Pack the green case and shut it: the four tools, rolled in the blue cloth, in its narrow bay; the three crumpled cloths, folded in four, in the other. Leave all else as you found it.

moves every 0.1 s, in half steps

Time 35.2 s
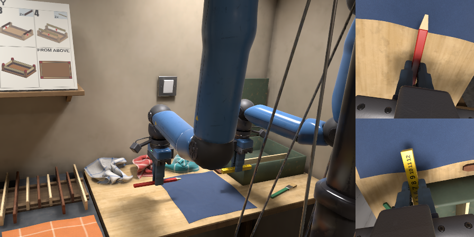C516 R561622506500600502458498591015e619563450 L491624476500600500542500409012e524563403

R405522518499500502500
R404522520499498502500
R407524517
R408522515497500501500
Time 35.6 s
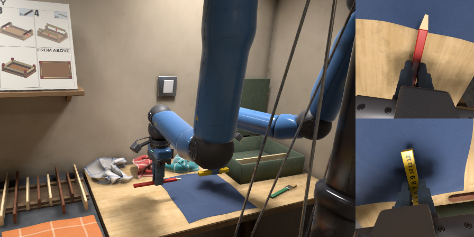C516 R540628509500600501458499591015e603560461 L491624476500600500542500409012e524563403

R416520511
R443522507500500500500
R473526502
R488528502
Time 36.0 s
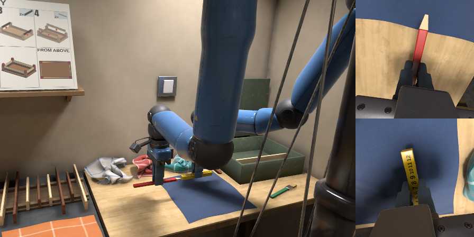C516 R527633511500600500458500591015e591555468 L491624476500600500542500409012e524563403

R491528501
R494524500
R497518501
R500510500
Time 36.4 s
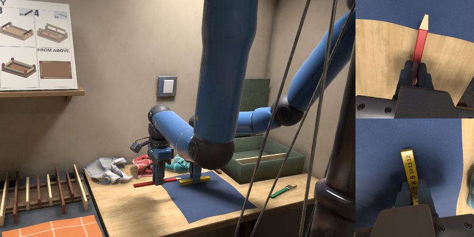C516 R525639511500600500458500591015e588553470 L491624476500600500542500409012e524563403

hold
hold
hold
R503500499500500500510
R502500501500500500509
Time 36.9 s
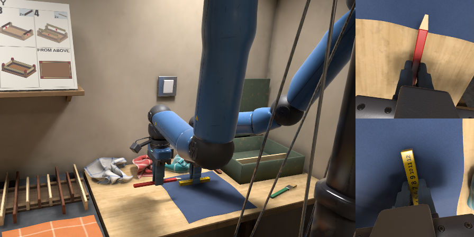C516 R525639511500600500458500591015e588553470 L491624476500600500542500409012e524563403

hold
hold
R501490498
R501474498
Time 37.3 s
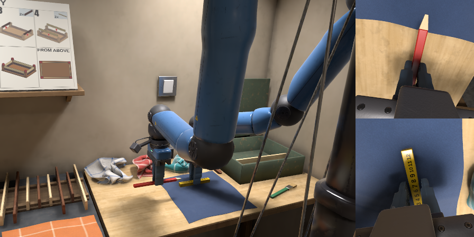C516 R525639511500600500458500591024e588554469 L491624476500600500542500409012e524563403

R500464500
R500460500
R520464497
R560476496500498500500
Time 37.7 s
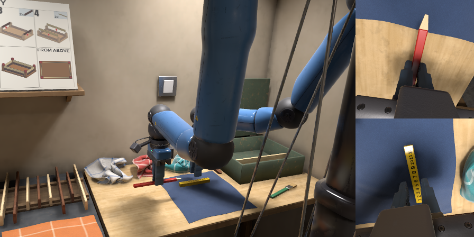C516 R527630511500600501458499591024e592556467 L491624476500600500542500409012e524563403

R588482496500496500503
R595484495500494500500
R597484494498494499500
R595484495498496499500
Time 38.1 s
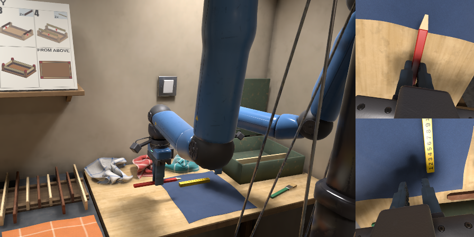C516 R547626510499600500454500589027e608561459 L491624476500600500542500409012e524563403

R593484494501496498500 L513502512
R593484494501494498500 L539506533
R593490494500492500500 L559508547
R591502493500490500500 L564508551
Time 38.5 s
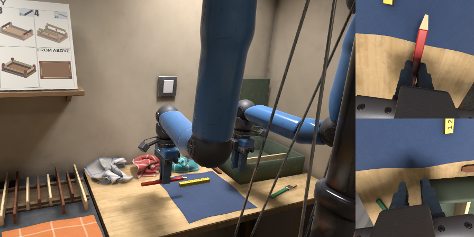C516 R568623509499600500450500587027e621563448 L499625482500600500541500409012e523562406

R589510493501488498500 L564508551
R592512492500488496500 L563506551
R594514492499488497500 L563506551
R591512493500488500500 L563508551
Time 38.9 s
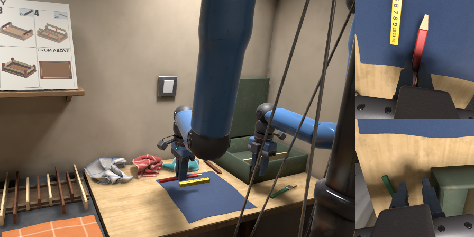C516 R587625507499600500442500581027e627562438 L513627493500600500542500409012e523561414

R589512493501488498500 L564508551
R588512490501488498500 L562508549
R568514493501490498500 L547514538
R538522498 L525524519
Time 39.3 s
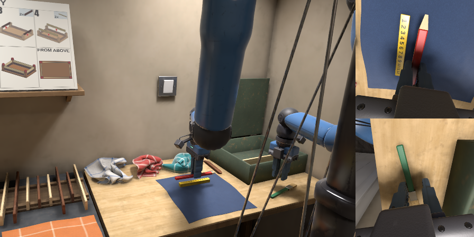C516 R606628505499600500435500576027e627560428 L526630504500600500541500409012e526559425

R517530500 L510534506
R513530501 L507536505
R513530501 L505530504
R513530499 L502520501
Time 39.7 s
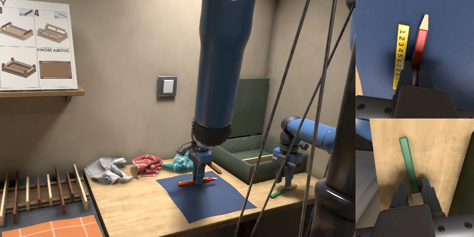C516 R609634505500600500435500576027e626561428 L528637505500600500542500409012e526558428

R509526499 L501514498
R504520500 L500512500
R500516500 L500510500
R500514500
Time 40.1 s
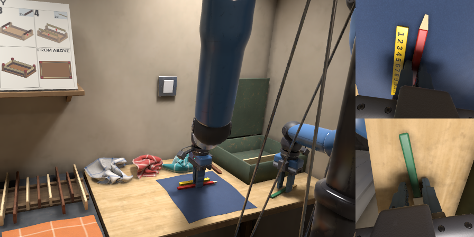C516 R610640505500600500435500576027e625561429 L528640505500600500542500409012e526558429

R500510500
R500504500
hold
hold
hold
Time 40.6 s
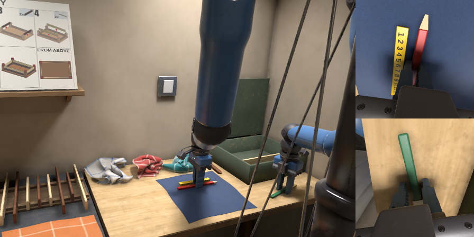C516 R610641505500600500435500576027e625561429 L528640505500600500542500409012e526558429

R500500500500500500473 L501500498500500500510
L501500498500500500506
hold
hold
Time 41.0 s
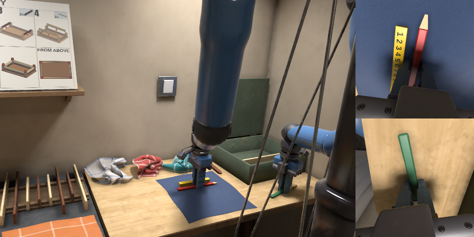C516 R610641505500600500435500576013e625561429 L528640505500600500542500409018e526558428

hold
hold
R500496500 L500496500
R500482500 L500482500
R500468500 L500468500
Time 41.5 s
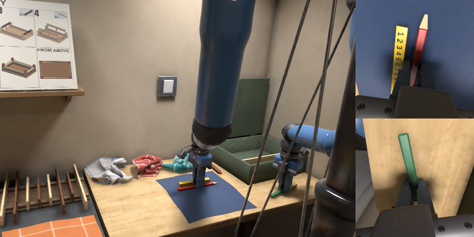C516 R610639505500600500435500576013e625561429 L528638505500600500542500409018e526558428

R501462498 L498462499
R495462496 L494460498
R470466488500504500500 L477462488
R444472478500508500500 L455464478
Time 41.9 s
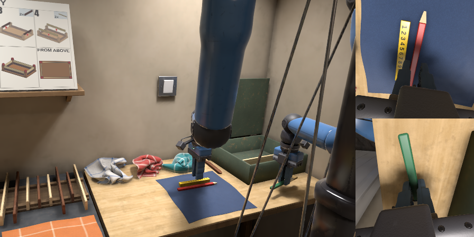C516 R608631504500600500436500577013e627560427 L526630504500600500541500409018e525559425

R433474473500508500500 L442464473
R431476473499508502500 L441462474
R432476471499508502500 L444464473
R431478474499508502500 L444466473499498502504
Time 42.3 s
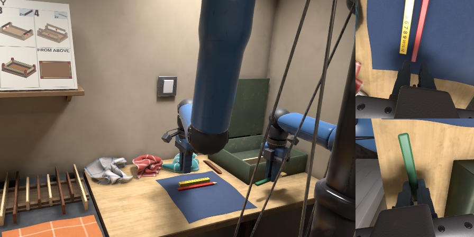C516 R593626498501600501441500581013e633560429 L513621498501600501541500409018e523561418

R423486482499508502500 L442476468
R416494490499508502500 L438484462498500499508
R410500492499510502500 L436490460
R408500493500510500500 L436490460499500502504
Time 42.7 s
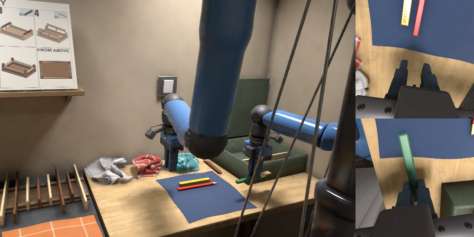C516 R575624495500600501447500584013e631562438 L499617490501600500542500409026e521561413

R410500492500508500500 L437490458
R413500496499508502500 L442490462
R416506510499508502500 L466492478
R417512525499506502500
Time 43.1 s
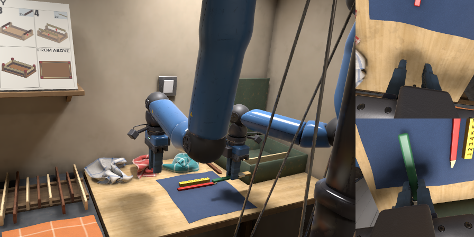C516 R555625494500600501452500588013e620563448 L488615482500600500542500409030e520562410

R418514534499506502500 L500500500
R419514535500506500500
R420514533500508500500
R423514530 L500500500
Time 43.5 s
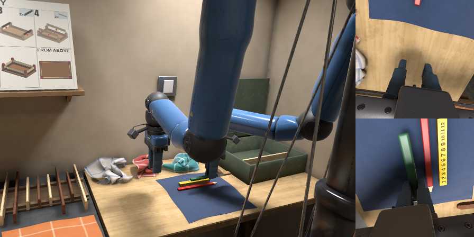C516 R537628502500600500457500590013e603560459 L488615482500600500542500409030e520562410

R448520518499504502500
R475524507
R490528504502500501500
R492526503
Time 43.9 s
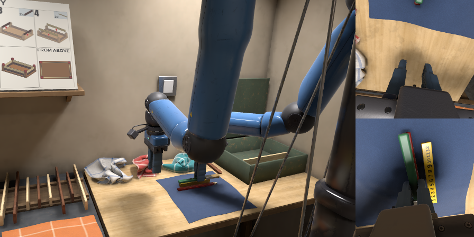C516 R529634505500600500458500591013e595557464 L488615482500600500542500409030e520562410

R495514502
hold
hold
hold
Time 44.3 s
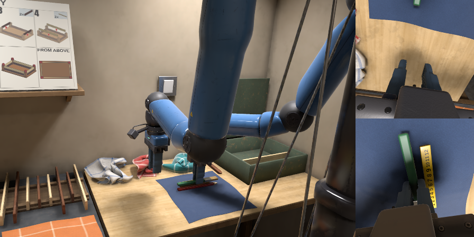C516 R528636505500600500458500591013e594557464 L488615482500600500542500409030e520562410

R501504498
R501508498
R500510500
R500510500500500500510
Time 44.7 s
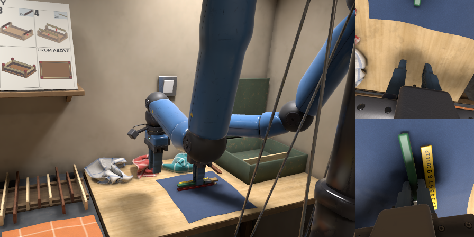C516 R528637505500600500458500591013e593557465 L488615482500600500542500409030e520562410

R500504500500500500506
hold
hold
hold
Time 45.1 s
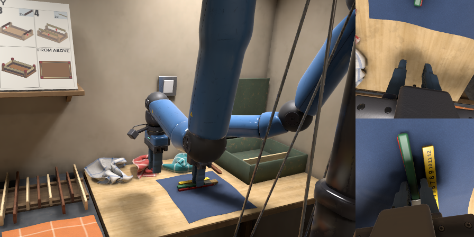C516 R528638505500600500458500591019e593557465 L488615482500600500542500409030e520562410

R500488500
R500476500
R500472500
R501472503500502500500
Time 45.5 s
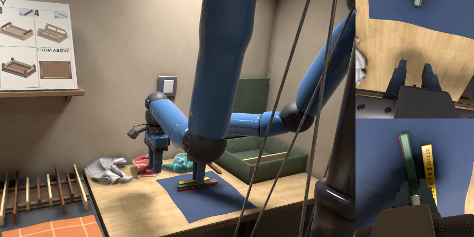C516 R528634505500600500458500591019e594557464 L488615482500600500542500409030e520562410

R504470517500514500500
R507470531500528500503
R506470539500534500500
R505468541500534500505
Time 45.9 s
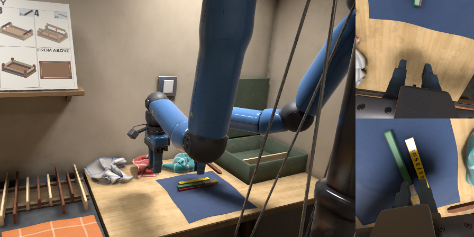C516 R529627511500600501475499597022e594557466 L488615482500600500542500409030e520562410

R506468539498534499500
R507472537500534500500
R510484534502534501500
R515496532501534498500
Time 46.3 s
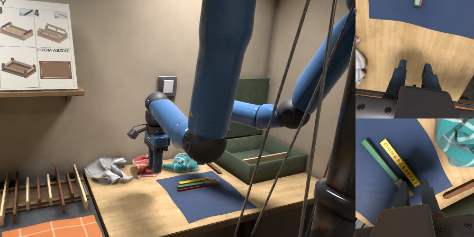C516 R531622519500600501501499600024e593555470 L488615482500600500542500409030e520562410

R518504531501534498500
R518504531503532499500
R517504528503532499500
R516502530502534501500
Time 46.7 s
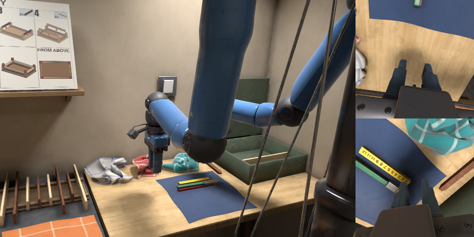C516 R534622526501600501527498596024e593555473 L488615482500600500542500409030e520562410

R518504531502534501500
R519504529501534498500
R516502530501534498500
R516502530503534499500
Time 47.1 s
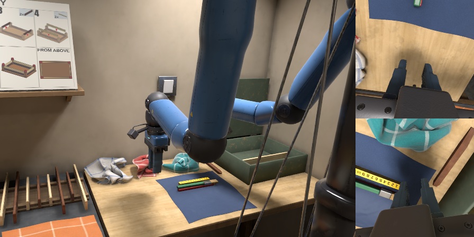C516 R538623533502600502552498586024e593553476 L488615482500600500542500409030e520562410

R516504530503534499500
R517504528502534501500
R519502529502534501500
R519504529501534498500
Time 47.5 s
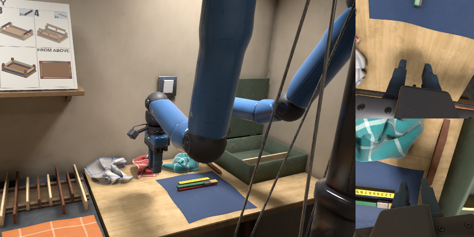C516 R542624540503600503572496569024e593552479 L488615482500600500542500409030e520562410

R518502531501534498500
R516502530503534499500
R517504528503534499500
R517506528502530501500
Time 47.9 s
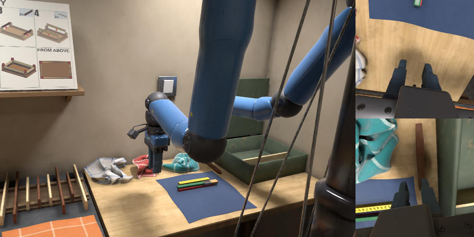C516 R546625546504600503588495547024e592550484 L488615482500600500542500409030e520562410

R512520520500518500500
R508538512
R505544509
R504542506
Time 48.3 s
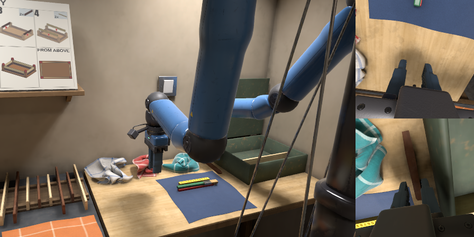C516 R548632550505600502592495540024e591547488 L488615482500600500542500409030e520562410

R500526504
hold
R500498500
hold
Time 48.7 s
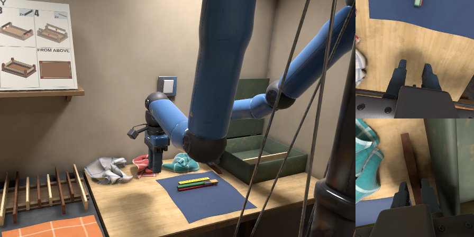C516 R548636550505600502592495540024e589545490 L488615482500600500542500409030e520562410

R501500498500500500503
R501506498
R502510501500500500504
R502512501
